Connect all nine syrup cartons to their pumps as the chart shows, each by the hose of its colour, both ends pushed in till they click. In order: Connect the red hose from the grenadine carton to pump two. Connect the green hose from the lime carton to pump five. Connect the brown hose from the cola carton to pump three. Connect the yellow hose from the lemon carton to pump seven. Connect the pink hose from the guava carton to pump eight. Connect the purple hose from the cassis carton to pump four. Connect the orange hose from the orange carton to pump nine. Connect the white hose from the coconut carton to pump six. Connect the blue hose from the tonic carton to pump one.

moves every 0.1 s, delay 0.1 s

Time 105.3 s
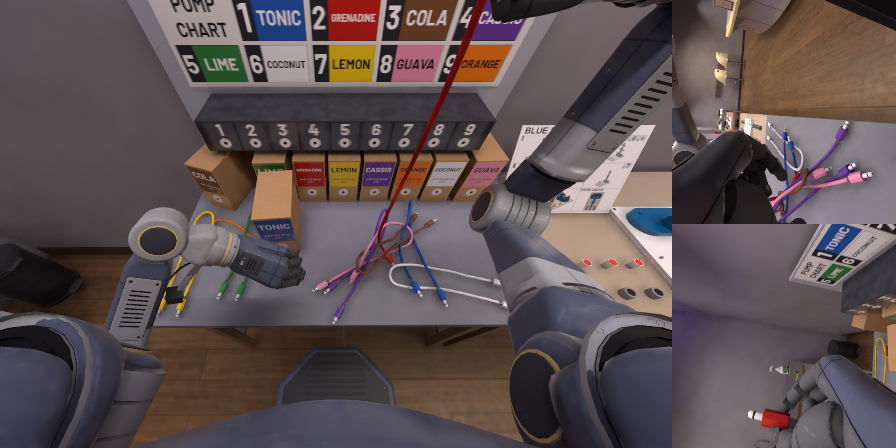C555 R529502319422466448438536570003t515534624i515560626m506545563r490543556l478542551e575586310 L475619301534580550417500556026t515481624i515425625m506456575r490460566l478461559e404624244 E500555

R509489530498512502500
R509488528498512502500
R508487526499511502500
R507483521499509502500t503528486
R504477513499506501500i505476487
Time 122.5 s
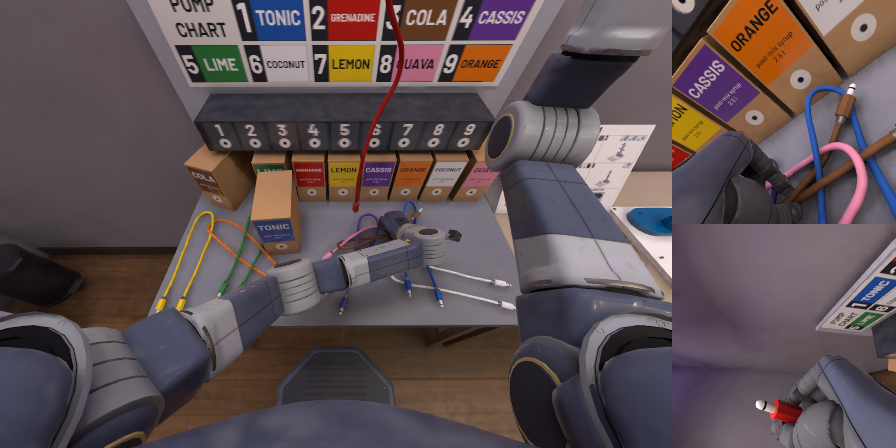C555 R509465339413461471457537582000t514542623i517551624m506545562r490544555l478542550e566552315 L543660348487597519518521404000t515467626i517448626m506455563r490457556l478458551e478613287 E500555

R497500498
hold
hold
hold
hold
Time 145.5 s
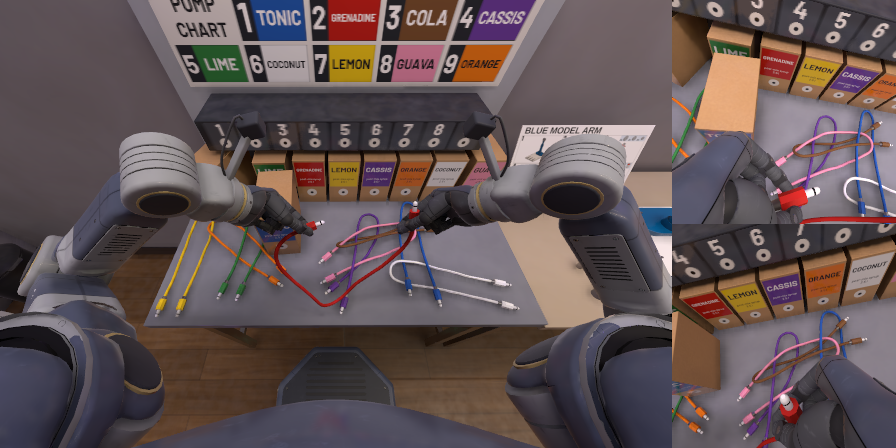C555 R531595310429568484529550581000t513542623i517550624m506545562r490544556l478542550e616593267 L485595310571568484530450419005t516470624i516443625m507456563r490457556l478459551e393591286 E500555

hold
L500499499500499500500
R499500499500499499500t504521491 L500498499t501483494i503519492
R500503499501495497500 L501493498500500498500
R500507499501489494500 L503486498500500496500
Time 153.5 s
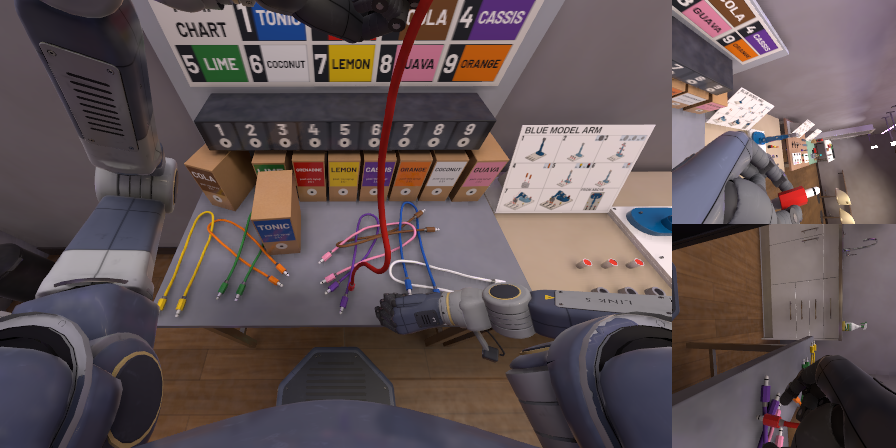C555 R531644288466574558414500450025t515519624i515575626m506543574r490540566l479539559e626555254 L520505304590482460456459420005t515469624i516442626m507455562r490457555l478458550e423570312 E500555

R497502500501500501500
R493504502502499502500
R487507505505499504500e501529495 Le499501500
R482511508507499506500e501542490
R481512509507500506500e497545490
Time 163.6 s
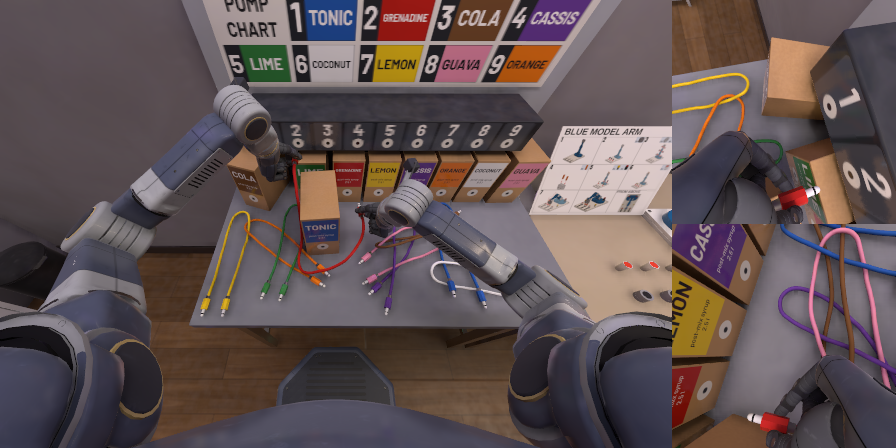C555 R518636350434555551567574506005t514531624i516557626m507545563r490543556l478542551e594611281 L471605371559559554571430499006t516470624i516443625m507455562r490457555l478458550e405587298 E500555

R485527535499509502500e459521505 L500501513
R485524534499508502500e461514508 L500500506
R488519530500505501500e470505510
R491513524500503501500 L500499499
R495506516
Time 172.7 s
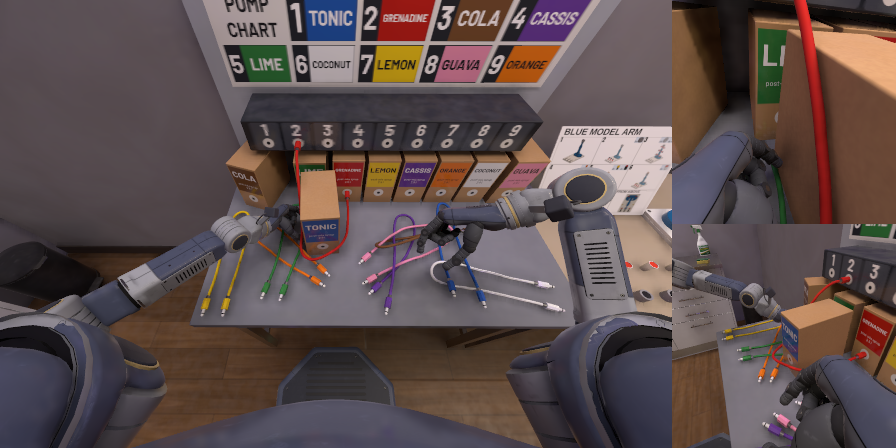C555 R550609302460579453423500564026t515518625i515575626m507543574r490540566l478539560e609612249 L473654351566575505508500400056t513501624i514404626m506457574r490460566l479461559e389605264 E500555

R500500499 L515500494501502500500i502501500
L518500494500503499500t504499501
L520500493t505492501i504509502m500500499r500500499l500500499
L521500492500503499500t505486501i504517503m500500497r500500497l500500497
L523499492500504499500t506483501i505521503
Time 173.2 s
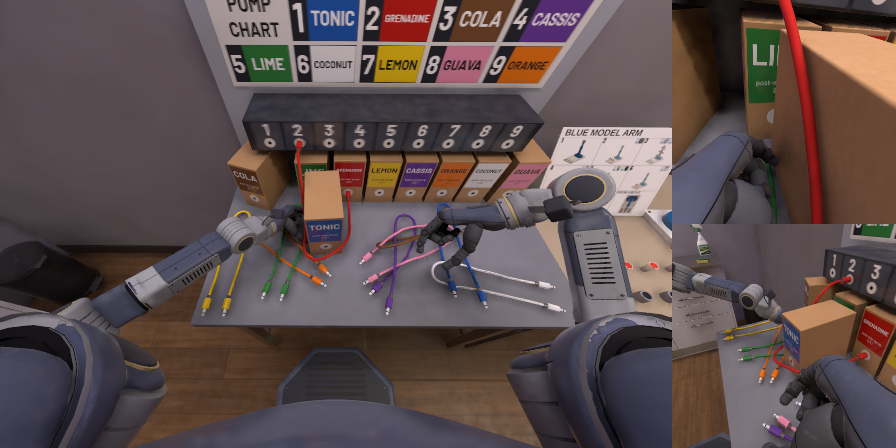C555 R550609302460579453423500564026t515518625i515575626m507544574r490540566l478539560e609612249 L478654349566575505507500400055t509499624i511401624m506457574r490460566l479460559e392608263 E500555

L521499494t505488501i504517502m500500497r500500497l501500497
L517500495500502499500t504498501i503508501m500500497r500500497
L516500495500503499500t504505500i503501500m500500497l501499498
L517500495t503507500i503499500m500500497r500500497l500500498
L520500494500503499500t503508500i503497500m500500497l500500498
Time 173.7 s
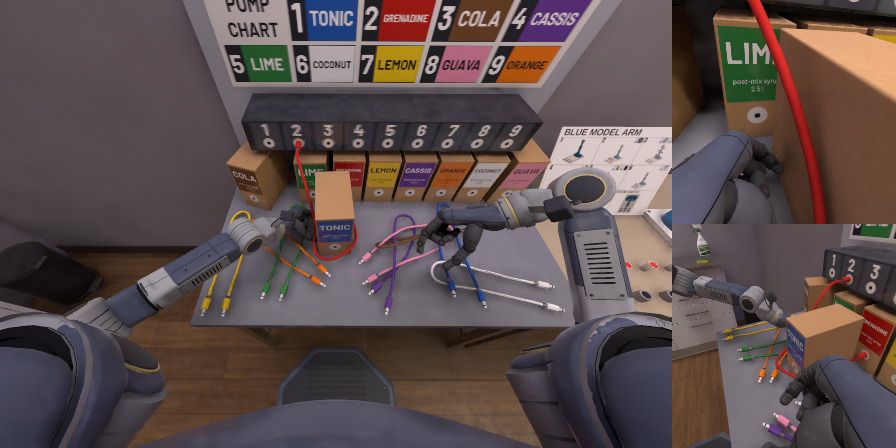C555 R550609302460579453423500564026t515518625i515575626m507544574r490540566l478539560e609612249 L484654348566575503504500400040t512489625i512413626m506456568r490460561l479460555e395611265 E500555

L522499494t503507499i503497500r500499499l500500499
L522499495500504498500i503497500m500500501l500500501
Lt503504500m500500503r500499502l500500502
Lt502503500i503498500m500500503l500500502
L509499497500503499500t502503500i503497500m500500503r500500502l500500502
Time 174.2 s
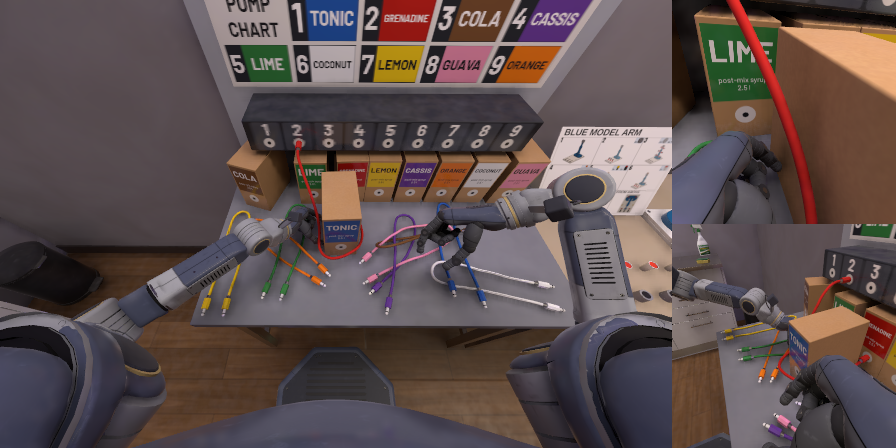C555 R550610302460579453423500564026t515518625i515575626m507544574r490540566l478539560e609612249 L488654347566575502503500400049t513497625i512410625m506457569r490459561l478460555e398613265 E500555

Lr500500502
Lt502502500m500500502l501501502
L504499497r500500502e495492506
L499499497m500500501e491488506
L494499501500504499500m500500501l500500501
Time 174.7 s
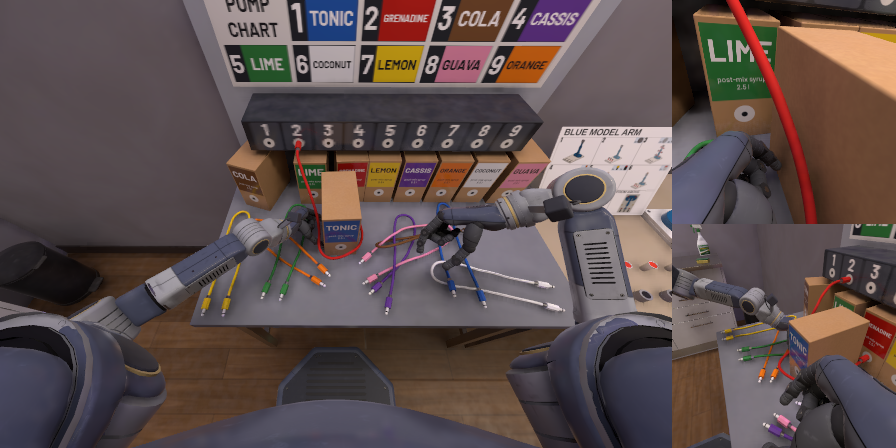C555 R550610302460579453423500564026t515518625i515575626m507544574r490540566l478539560e609612249 L487654347566575501502500400052t514499625i512408625m506457571r490459564l479461557e397612266 E500555

L491499505500505500500
L491500512500506501500t500502500i501498500m500500502r500500502l500500502
L492500518500508501500m500500502
L494499522501508501500r500501501e498457539
R500500499 L494498524501507501500e506478526
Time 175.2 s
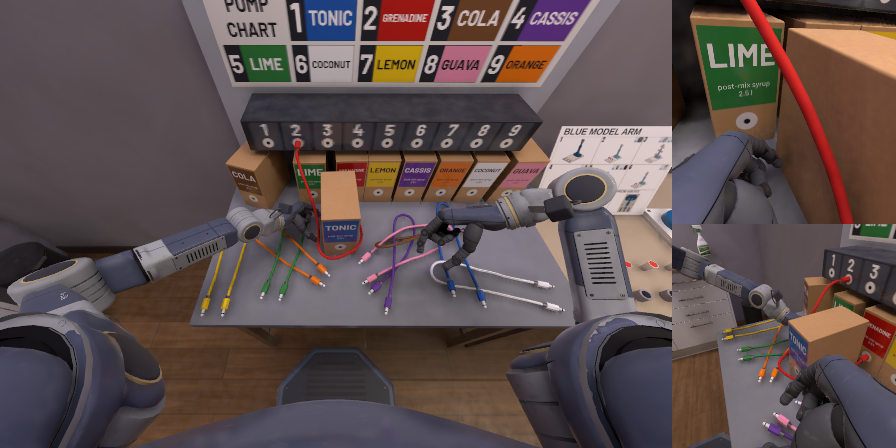C555 R550609302460579453423500564026t515518625i515575626m507544574r490540566l478539560e609612249 L483654353565575494491500400055t515501625i515405625m506457574r490459566l479461560e391597277 E500555

L495498522500508501500e510501512
L497497520501508501500e513513507
L502498514501506500500e513513506
L507499508500504500500
L511500504
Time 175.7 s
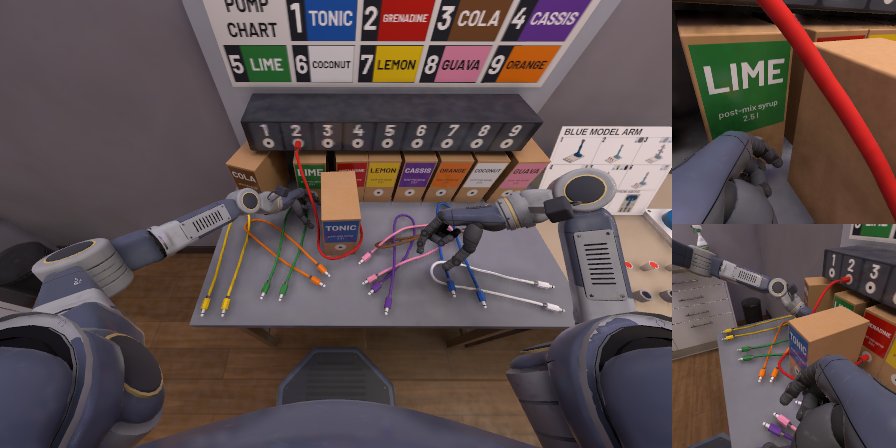C555 R550610302460579453423500564026t515518625i515575626m507544574r490540566l478539560e608612248 L482654363563576486478500402056t515502625i515405625m506457574r490460566l479461560e396595285 E500555

L514500501
L513499499
L511499499
hold
L501499499
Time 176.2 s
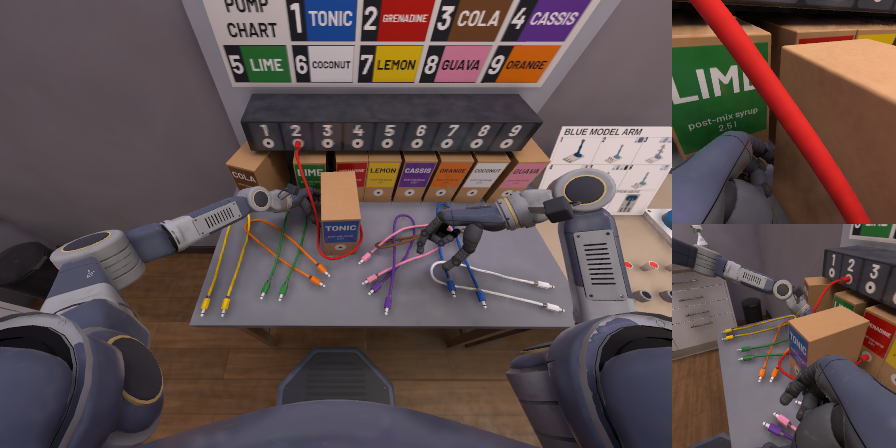C555 R550610302460579453423500564026t515518625i515575626m507544574r490540566l478539560e608612248 L488654364563576485477500403056t515502625i515405625m506457574r490460566l479461560e399595290 E500555

hold
hold
L500499497
L500499495
L500500493
L500500491
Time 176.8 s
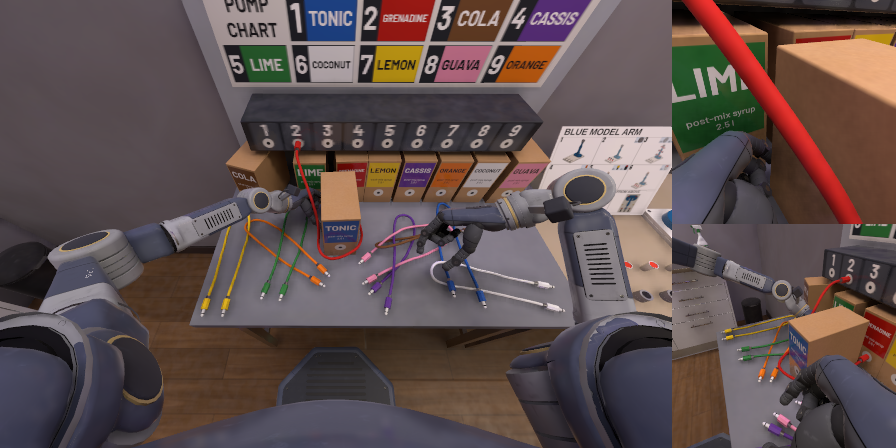C555 R550610302460579453423500564026t515518625i515575626m507544574r490540566l478539560e608612248 L489654363563576486478500403056t515502625i515405625m506457574r490460566l479461560e399594289 E500555

L500499491
L500499490e496495500
L501499489500501500500i501505501
L501499489
L502499488i502510503
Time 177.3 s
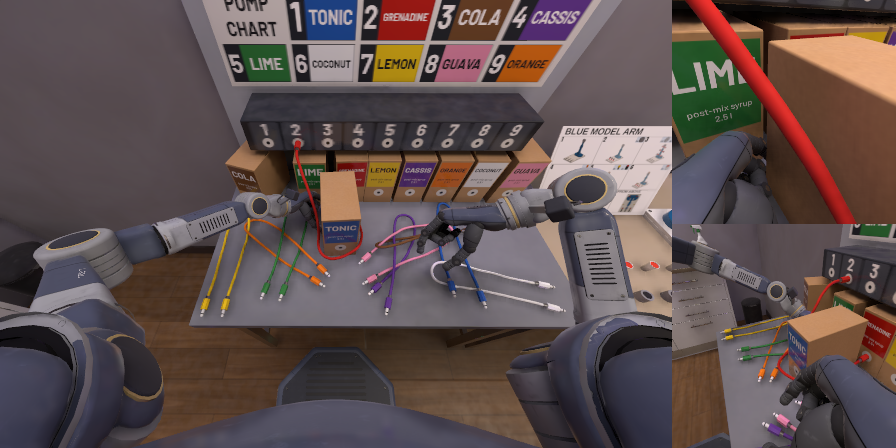C555 R550609302460579453423500564026t515518625i515575626m507544574r490540566l478539560e608612248 L488653359563577486478500402060t515502625i513397623m506457574r490460566l479461560e397592288 E500555

L503499489i503513504
Li503515504
L504500492i503517504
L504500492i503517503
Li503518503
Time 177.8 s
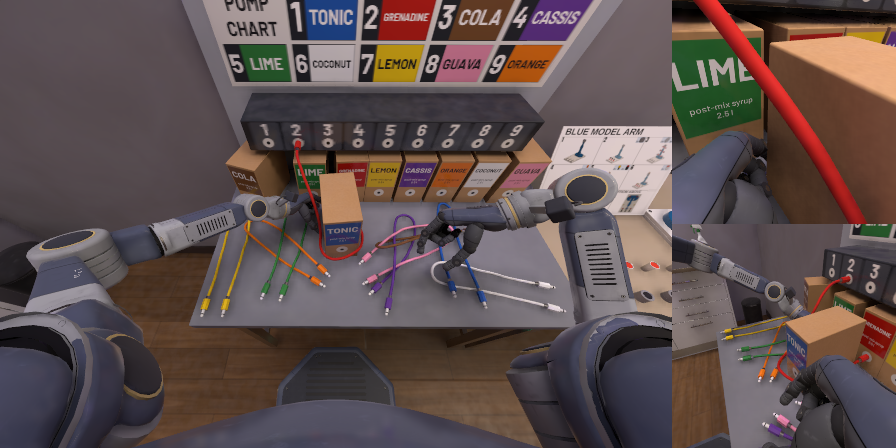C555 R550609302460579453423500564026t515518625i515575626m507544574r490540566l478539560e609612248 L488653358563576486478500402059t515502625i513399624m506457574r490460566l479461560e396591287 E500555

Li504518503
Li504518503
Li504519503
R500500498502498498500e504494502 L504500494t500493500i501507502
R500500496505494496500e510487503 L504500496t500489500i501503501
R500501495510488494500e512484506 L502500498t500489500
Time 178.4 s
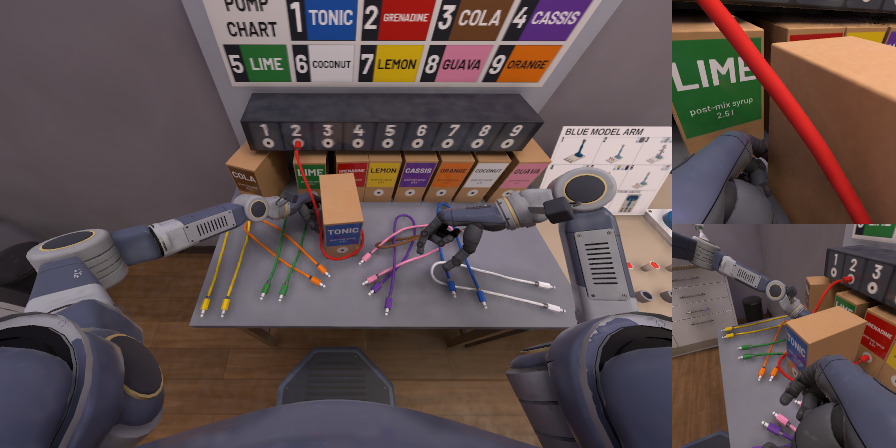C555 R550610302463580453422500562026t515518625i515575626m507544574r490540566l478539560e609611248 L488654358563577486478500402054t515498625i514401625m506457574r490460566l479461560e396591287 E500555

R500503494517481491500e510486510 L498499501t500490500i501502501
R500504493521477489500e509487509 L490498502t500490500
R501505491524475490500e510484502 L481497501t500499500i500507501
R501505490525474492500e507490495 L475491498t501491499i501518502m500500498r500499498l500500498
R501506489526475494500e499502491 L473483493t502479496i502529500m500500497r500500497
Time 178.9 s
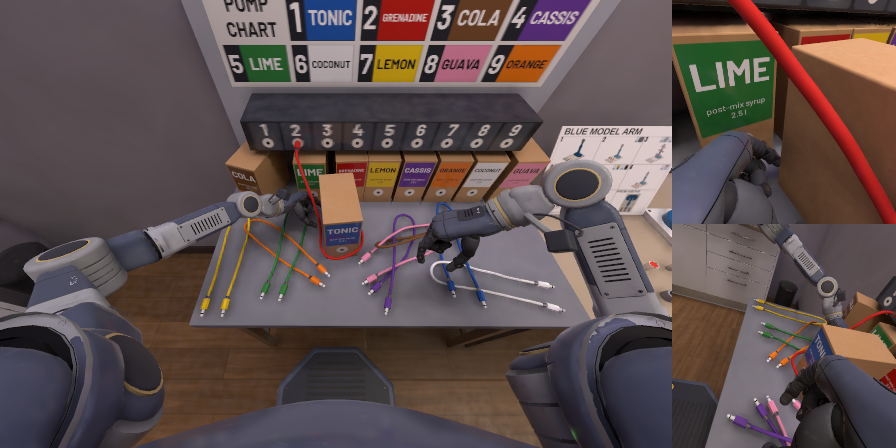C555 R551613299493597478404499526026t515518625i515575626m507544574r490540566l478539560e615603251 L482653359563577485477500403039t515485625i515406626m506457574r490460566l479461560e394594285 E500555

R503506489526475497500e494512484 L471474489t502471492i502533496m500500497r500500497l501500497
R504506490526474500500e490517478 L470466486t502475492i502526493m500500497r500500497l501499497
R505507491526474503500e484521472 L471466482500504500500t499516504i499493500m500500502r500500502l500500502
R506508491526474505500e478524468 L474474477500511500500t498524506m500500502r500499503
R506508491525474507500e474525469 L478484472499520500500m500500502
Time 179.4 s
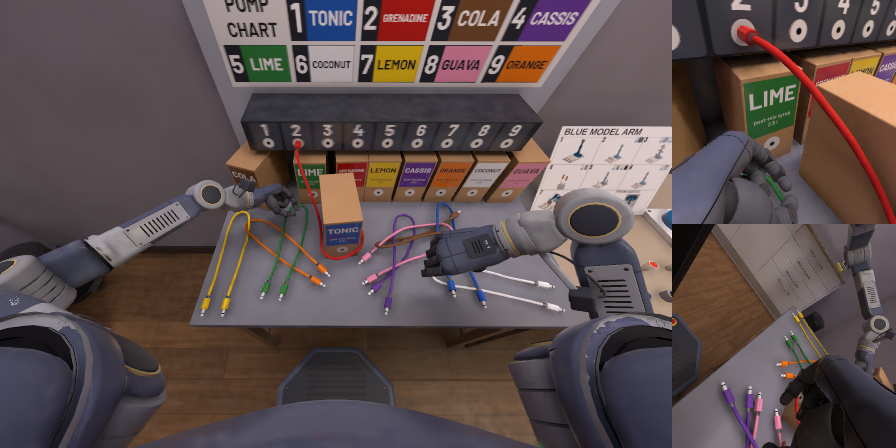C555 R554617296490595530404498473026t515518625i515575626m507544574r490540566l478539560e608612236 L465637350561577481471500404016t516474624i516429625m506457572r490460564l479461559e383588271 E500555

R506508492523475508500e472523473 L483496467499529500500m500500502r500500502
R505507494519479508500e476517481 L485503464500535500500i499499500
R504504496513486506500 L487506462500537499500
R502502498507492503500 L487506461500538499500e507501515
R501501498 L487507460499538500500e506495518
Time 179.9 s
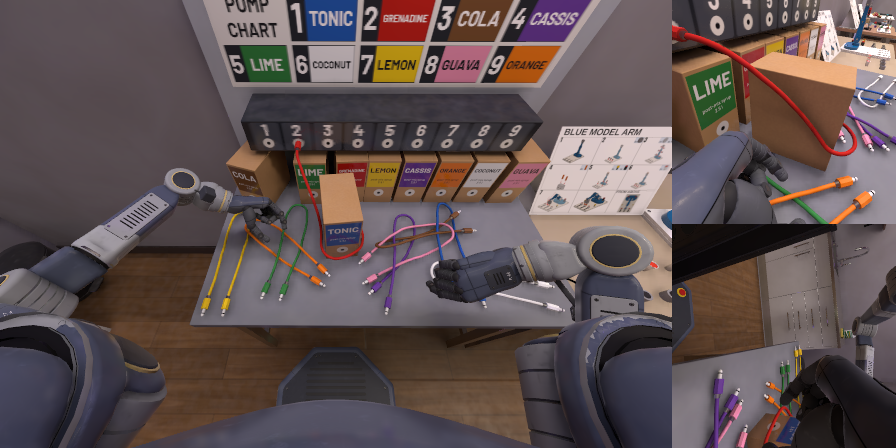C555 R555619295467580550417500444026t515518625i515575626m507544574r490540566l478539560e598620227 L456637332543577452425500434026t515482624i515425626m506457574r491460566l479461559e384591269 E500555

L488508460499538500500e507493520
L489508461500538500500
L491513467500537500500
L495522476499536501500e520501530
L499525486499531501500e523502531
